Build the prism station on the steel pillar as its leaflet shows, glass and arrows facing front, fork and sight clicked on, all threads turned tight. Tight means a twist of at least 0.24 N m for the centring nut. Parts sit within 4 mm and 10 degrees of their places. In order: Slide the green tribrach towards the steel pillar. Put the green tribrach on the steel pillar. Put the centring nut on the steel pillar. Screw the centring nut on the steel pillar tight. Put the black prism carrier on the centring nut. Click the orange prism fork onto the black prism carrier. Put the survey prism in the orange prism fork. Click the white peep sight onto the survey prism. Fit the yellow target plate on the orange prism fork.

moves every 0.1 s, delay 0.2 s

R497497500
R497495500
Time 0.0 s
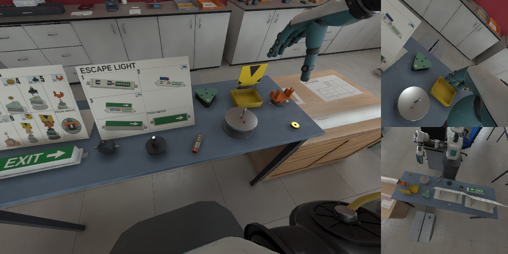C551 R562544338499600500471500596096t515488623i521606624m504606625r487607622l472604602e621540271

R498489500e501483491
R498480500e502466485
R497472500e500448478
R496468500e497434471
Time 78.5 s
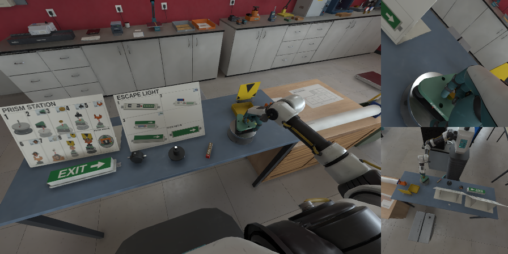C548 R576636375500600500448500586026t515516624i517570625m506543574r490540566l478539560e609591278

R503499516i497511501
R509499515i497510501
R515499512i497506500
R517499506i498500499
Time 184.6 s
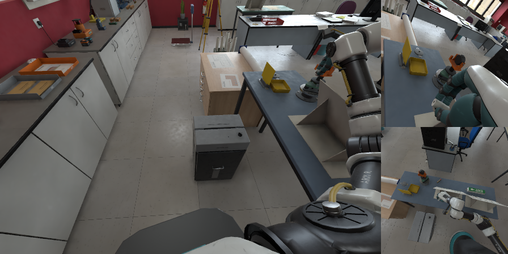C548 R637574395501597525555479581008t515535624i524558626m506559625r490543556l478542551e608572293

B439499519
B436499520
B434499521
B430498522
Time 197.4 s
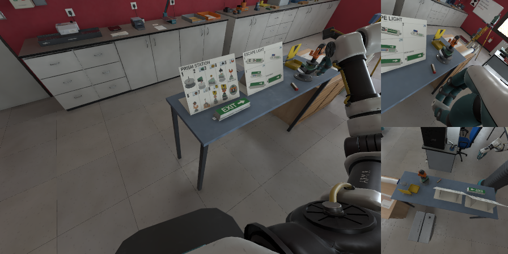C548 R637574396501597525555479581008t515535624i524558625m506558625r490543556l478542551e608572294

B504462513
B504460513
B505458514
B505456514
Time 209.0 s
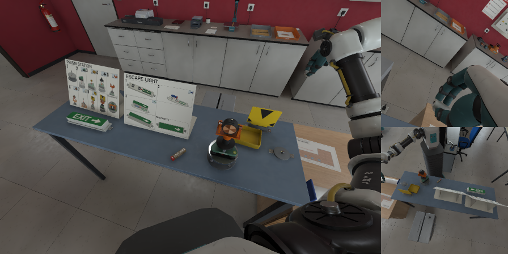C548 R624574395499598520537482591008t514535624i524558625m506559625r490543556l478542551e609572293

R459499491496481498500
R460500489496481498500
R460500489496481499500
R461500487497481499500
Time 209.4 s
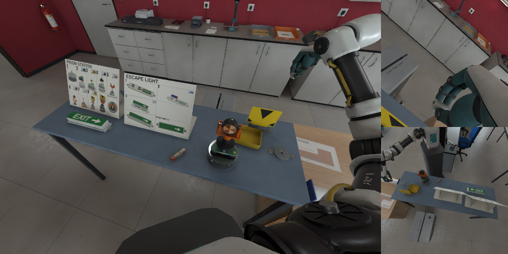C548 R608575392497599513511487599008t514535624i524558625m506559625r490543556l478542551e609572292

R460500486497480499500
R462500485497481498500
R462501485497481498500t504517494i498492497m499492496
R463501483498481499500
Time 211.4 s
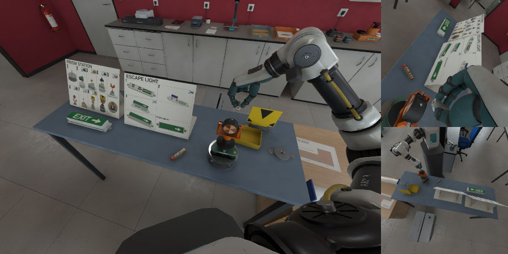C548 R543582351498600499406499534008t515535624i524558625m505558625r490543556l478542551e609574291

R497519497
R499512499
hold
hold
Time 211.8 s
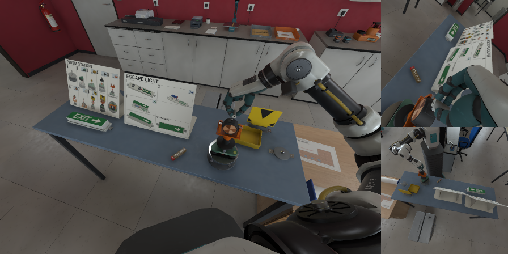C548 R541589348498600499404498529008t515535624i524558625m505558625r490543556l478542551e612573288

hold
hold
R498499501
R498499502
hold
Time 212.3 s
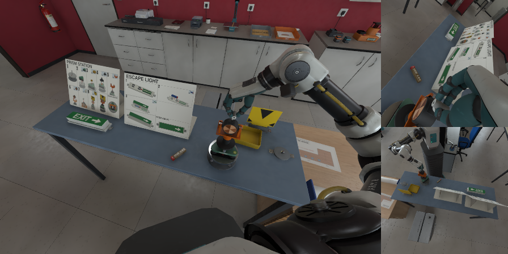C548 R541590348497600499404498529008t515535624i524558625m505558625r490543556l478542551e613572287

hold
R498498500
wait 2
R497502499499501498500
R496506499499502497500
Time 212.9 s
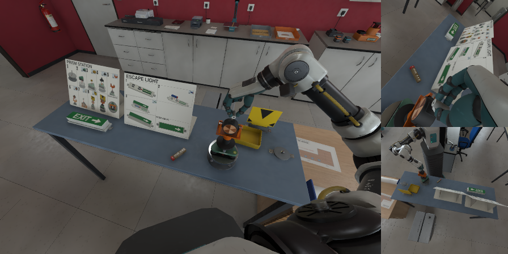C548 R541590349497600499404498529008t515535624i524558625m505558625r490543556l478542551e612574288

R496509500499502498500
R497508500
R498504500
hold
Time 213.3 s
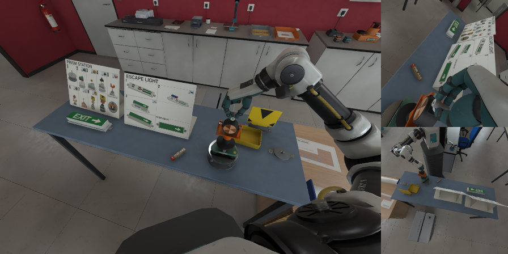C548 R541592348500600498405500531008t515535624i524558625m505558625r490543556l478542551e610578289

hold
R498499500
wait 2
R498501500
R498504500
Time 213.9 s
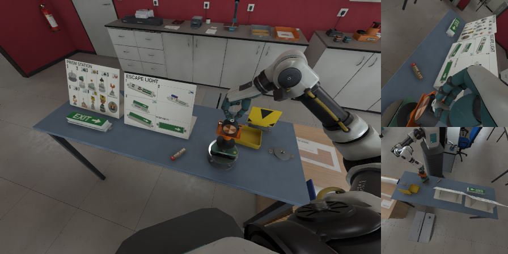C548 R540594348500600498405500531008t515535624i524558625m505558625r490543556l478542551e610578288

R498505500
R498507500
R498509500
R499509500
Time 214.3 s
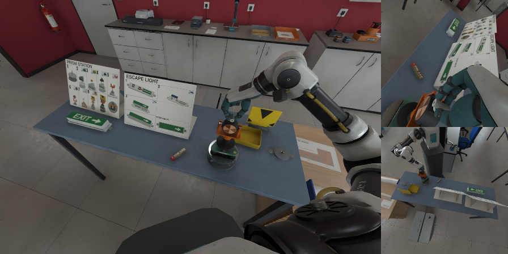C548 R540594349500600498405500531009t514534624i524558625m505558624r490543556l478542551e610579288

R498507501i498492497m501494499
R497505501
R497500501t502518493i498493497m500493497
R497494501
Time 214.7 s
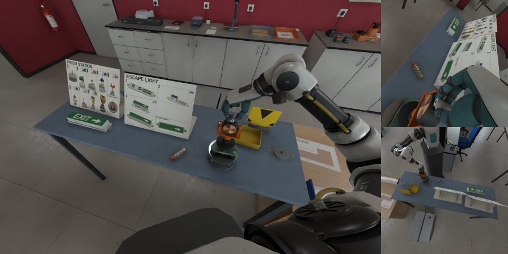C548 R541596349500600499405500531008t515535624i524557625m505558624r490543556l478542551e610578288

R497494501
hold
hold
hold
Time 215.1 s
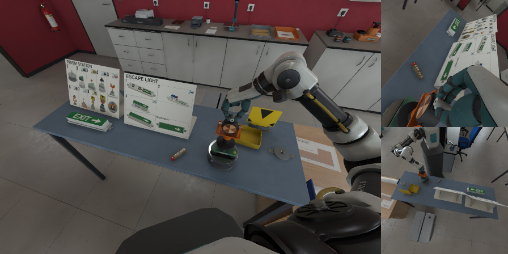C548 R540595348500600498405501531008t515536624i524558625m506559625r490543556l478542551e610578288

Rt501509498i499495499m500495498
Rt501500500i500499500m500499500
Rt500498500i500502500m500502500
Rt500497500i500504500m500504500
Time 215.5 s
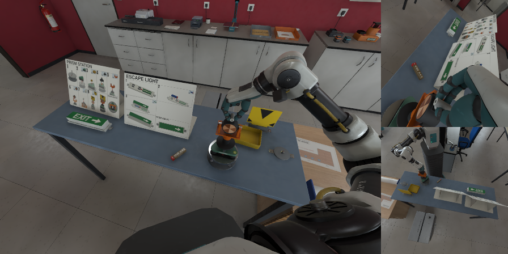C548 R540594348500600498405500531008t515536624i524559625m506559625r490543556l478542551e610579288

Rt500494500i500508500m500508500r500499502l500499502
Rt500493500i500506500r500497503l500499504
Rm500504500r500499505l500499503
Rt500498500i500501500r500499503l501498503
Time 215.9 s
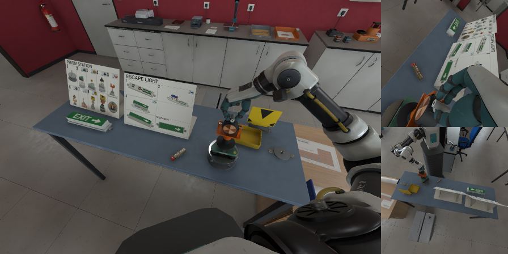C548 R540594348500600498405500531018t515531624i524563625m506564625r490543556l478541552e610578288

R499494500r500500502l501498503
R499485500r500500502l501499504
R499478500r500500502l500501503
R498477500r500500502l501500502
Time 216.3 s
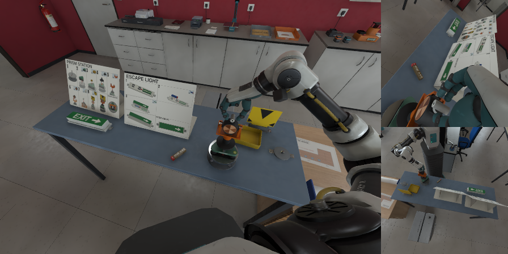C548 R540594348500600498405500531026t514526624i524567625m506568625r490541561l478539556e610578288

R498482499r500500502
Rr500500502
Rr500500502
hold
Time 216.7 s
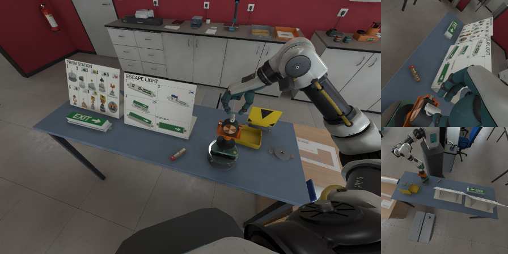C548 R541586348500600498405500531026t514526624i524567625m506568625r490541564l479539559e608578292

hold
hold
R503495509500505499500
R510493518501510499500
R516497527501515500500
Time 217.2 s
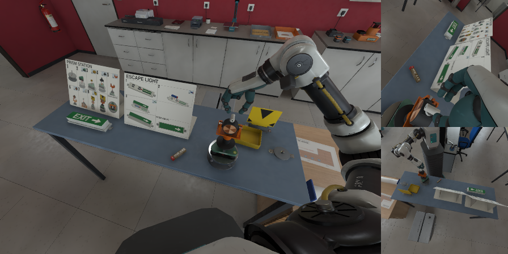C548 R541585348500600498405500531026t514526624i524567625m506568625r490541565l479539559e608578292

R521503531500518500500
R524509533500520500500
R525511532500520499500
R526512531501520499500
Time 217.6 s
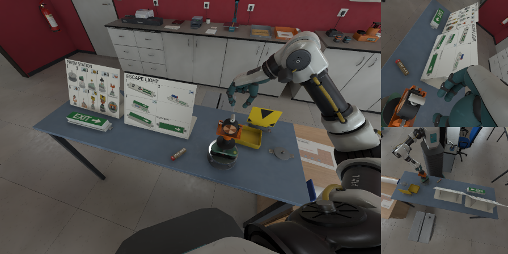C548 R547585358500600498412500548026t514526624i524567625m506568625r490541565l479539559e606579293

R526513529501520499500
R528514527500520498500
R529515525500521498500
R529516524500521498500
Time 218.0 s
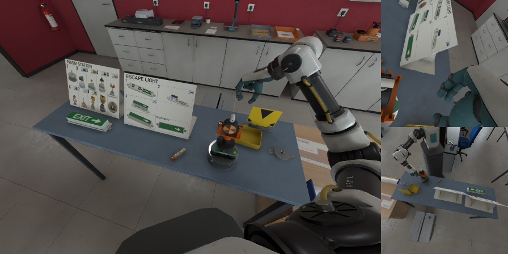C548 R558590370499600498429501570026t514526624i524567625m506568625r490541565l479539559e604583293

R530516522501520498500
R530516521501520499500
R532516519501520499500
R532517517500520498500
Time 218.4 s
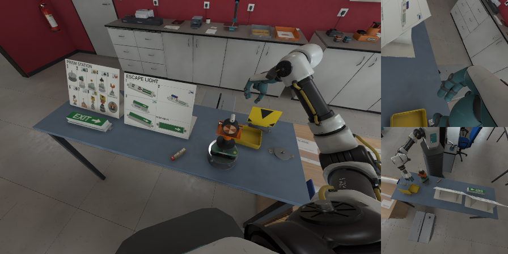C548 R570597380501600497451503587026t515526624i524567625m506568625r490541565l479539559e602587294

R530517516500520498500
R529516515501520498500
R529516514501520498500
R529516512501520499500
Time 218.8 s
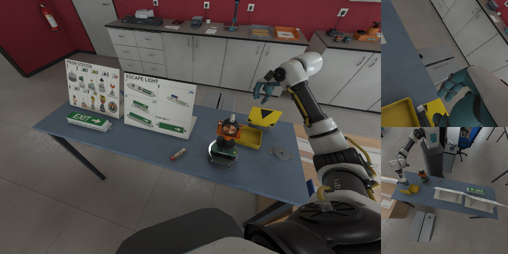C548 R583605388501600497477503597026t515526624i524567625m506568625r490541565l479539559e599590294

R528516511501520499500
R527516511502520500500
R523515511502519500500
R517514509502516500500
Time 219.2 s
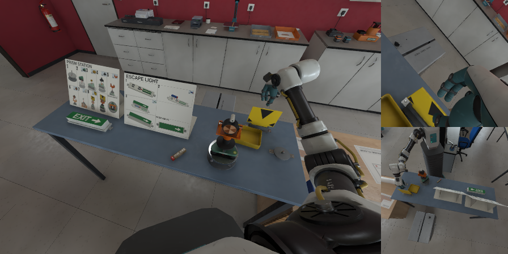C548 R595612393501600497505503600026t515526624i524567625m506568625r490541565l479539559e596593296

R511513507502513500500
R505507503
R501502501501503500500
hold
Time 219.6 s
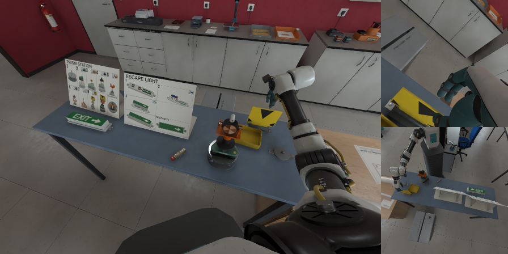C548 R603618397500600499527501596026t515526624i524567625m506568625r490541565l479539559e591596298

R499498499500500500500
hold
hold
R499507498
R499516497
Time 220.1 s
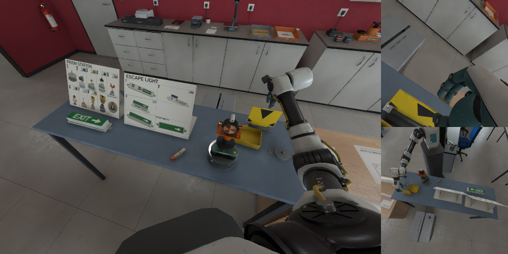C548 R603619398500600500529500596026t515526624i524567625m506568625r490541565l479539559e590597298

R499521497
R499519498
R499517499
R499514499
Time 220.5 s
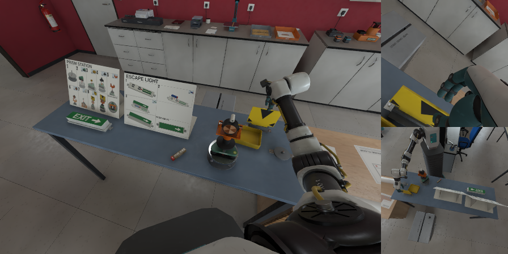C548 R604625397500600499529501596026t515526624i524567625m506568625r490541565l479539559e590599297

R499509499
hold
hold
hold
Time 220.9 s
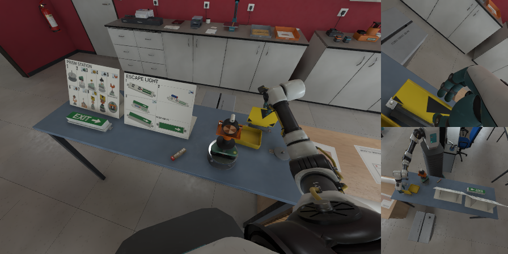C548 R603631397500600499529501596026t515526624i524567625m506568625r490541565l479539559e589601296

Rt500505500i500496500m500495500
hold
Rt500505500i500496500m500495500
Rt500504500i500496500m500495500
Rt500504500i500496500m501495500
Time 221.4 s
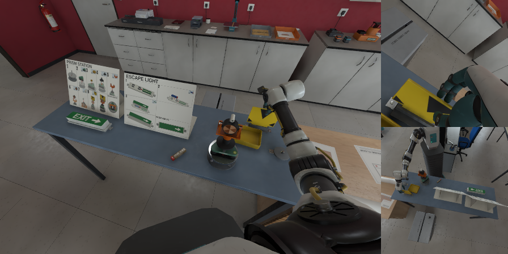C548 R603632397500600500529500596019t515529624i524564625m506564626r490541565l479539559e589601296

Rt500505500i500495500m501494500
Rt500505500i500495500m500494500
Rt500505500i500495500m500494500
Rt500505500i500495500m500495500
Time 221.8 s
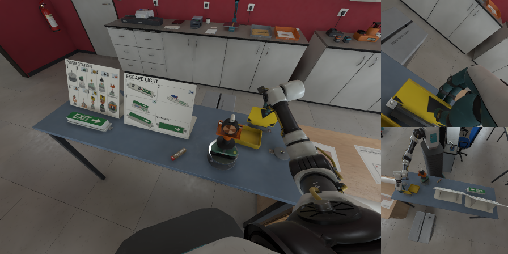C548 R603632397500600500529500596009t515535624i524559625m507558626r490541565l479539559e589601296

Rt500500499i500495500m500499499
Rt501509497i499497499m499495497
Rt503524489i497491495m499488493r500500498l500501498
Rt505537481i496485492m498483490r500500497l500500497
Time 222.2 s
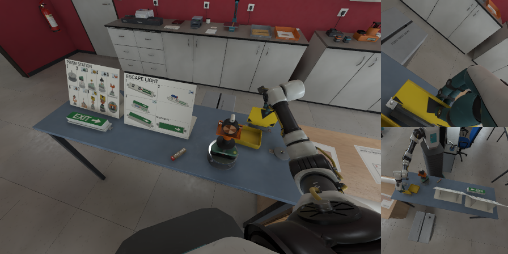C548 R603631398500600500529500596002t515537625i524554626m507554626r490541565l479539559e589601296

Rt506538479i496483491m497481489r500500497l501500497
Rt505537479r500500497l501501497
Rm497481488r500500497l501501497
R499492498i497482491
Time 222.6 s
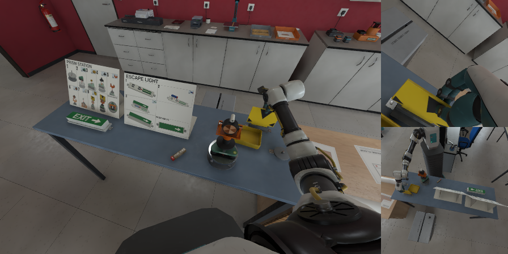C548 R603632397500600500529500596000t515540624i524553625m507553625r490541563l479539557e589601296

R499481498r500501497l500500498
R499472499
R500469498i495484491r500501497l500500498
R499475498
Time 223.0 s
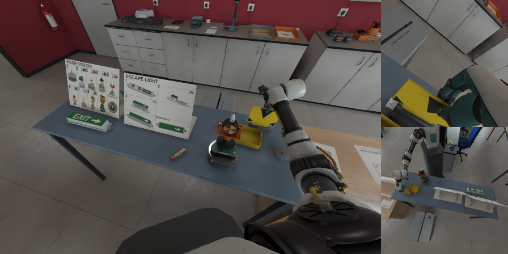C548 R603629397500600500529500596000t515540624i524553625m506553625r490541559l479540554e589600296

R499485499i494485492r500501498l500501499
Ri493487494m498480488
hold
Ri494485493r499501499l500501499
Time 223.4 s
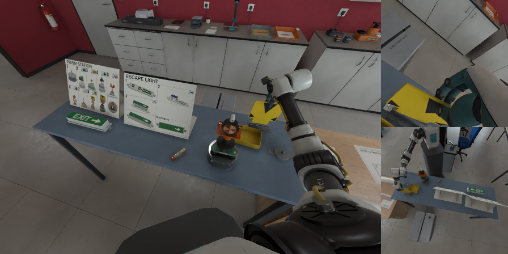C548 R603620397500600500529500596000t514540624i527551624m506553625r490542557l479540552e591597298

hold
hold
R500497497i496482491
hold
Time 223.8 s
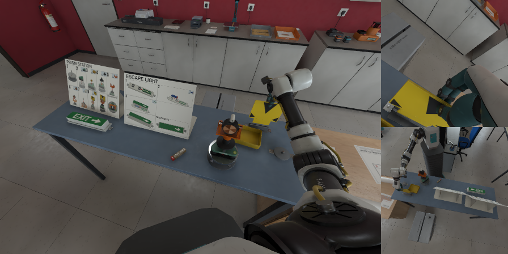C548 R603620397500600500529501596000t514540624i524553625m506553625r490543556l478542551e590597298

hold
R499498498
hold
hold
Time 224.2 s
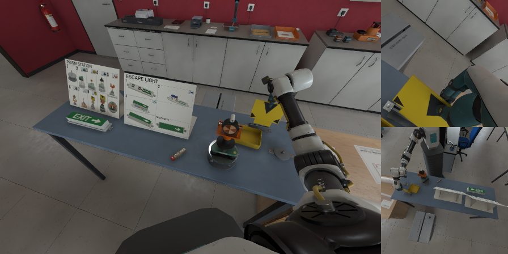C548 R604620397500600500529500596000t514540623i519554625m506552625r490543555l478542551e591597297

R499484498
R498471498500499500500
R494462497500496499500
R490462497500493498500t505536480i500480490
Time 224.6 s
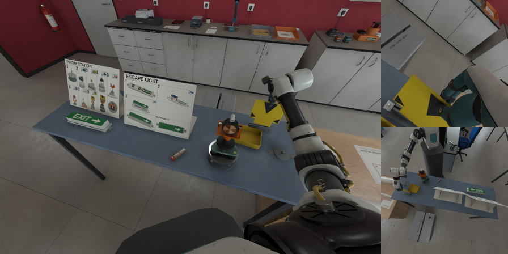C548 R603619397500600499529501596000t514540623i519554625m506552625r490543555l478542551e591597297

R485462502502491497500
R483463507504490496500
R484466509504492497500i498481491
R488470507504495498500
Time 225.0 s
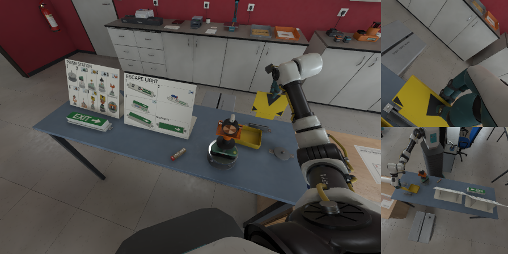C548 R600604397502600501521499598000t515540624i521554625m506552625r490543555l478542551e591592301

R494481503
R498491500501499499500
hold
hold
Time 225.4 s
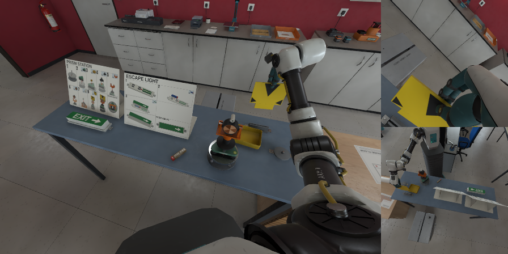C548 R596594400505600506514493599000t515540624i523554625m506552625r490543555l478542551e588590306

hold
B501502498
B502510493
B505520487
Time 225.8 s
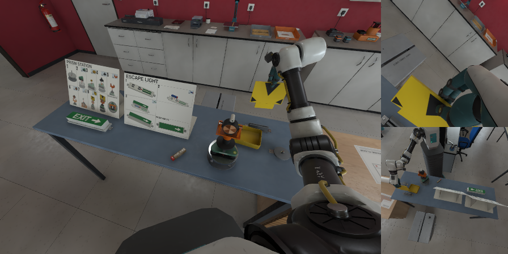C548 R596593401506600506513493599000t515540624i523554625m506552625r490543555l478542551e587590306

B508531480
B511540473
Rt503535480i497482491 B513548467
B515555463
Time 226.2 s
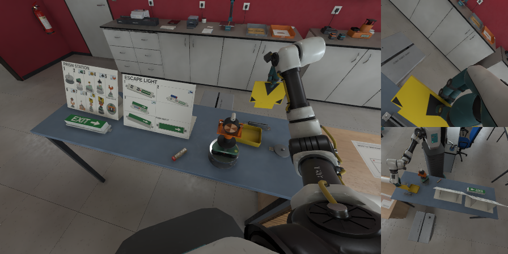C548 R594594400505600506513493599000t515540624i523554625m506552625r490543555l478542551e584590306

B517560459
Ri499480489 B518562457
B518564456
Ri498481490 B518564457
